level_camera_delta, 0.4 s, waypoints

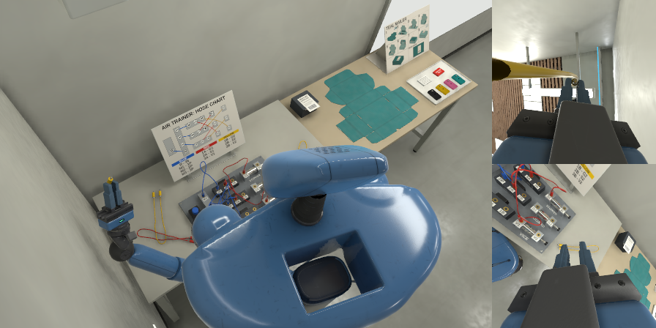R 316 1286 839, -47 74 48, 10 -50 86, 22. L -359 922 494, -3 -82 57, -58 -45 -68, 11. Base. Camera 1586, 3 85 53, 100 -4 0

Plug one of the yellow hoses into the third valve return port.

R500500500 L501481497501499504489 B500500500
